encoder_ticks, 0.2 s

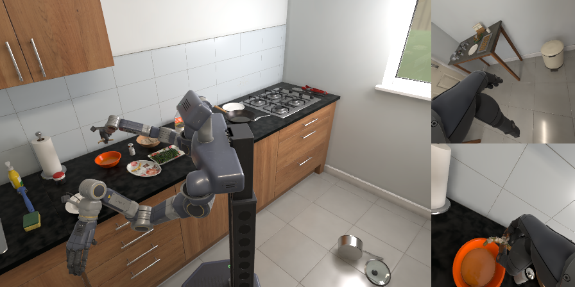R joints 56 80 -59 61 28 -76 58, 630 -565 170, 24 -12 -96, 48 -85 22, 0, tips 17 35 106, 19 55 108, 6 44 64, -10 42 58, -22 42 52. L joints -20 64 28 96 -68 -113 19, 497 313 191, 2 -2 -100, -36 -93 1, 96, tips 15 12 123, 21 -106 124, 4 -106 125, -13 -107 122, -28 -104 102. Torso joints 570. Base. Camera 86 1003 982, -8 -86 -50, -99 12 -4
2680,2959,1372,2748,2363,1181,2711,0,17,35,106,19,55,108,6,44,64,-10,42,58,-22,42,52,1822,2772,2363,3143,1279,761,2268,96,15,12,123,21,-106,124,4,-106,125,-13,-107,122,-28,-104,102,570,0,0,2048

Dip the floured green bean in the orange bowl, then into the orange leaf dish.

2694,2977,1390,2815,2305,1139,2793,0,18,38,104,19,51,106,6,44,64,-10,41,58,-21,42,52,1822,2771,2363,3143,1280,762,2269,96,15,12,123,21,-106,124,4,-106,125,-13,-107,122,-28,-104,102,571,0,0,2048
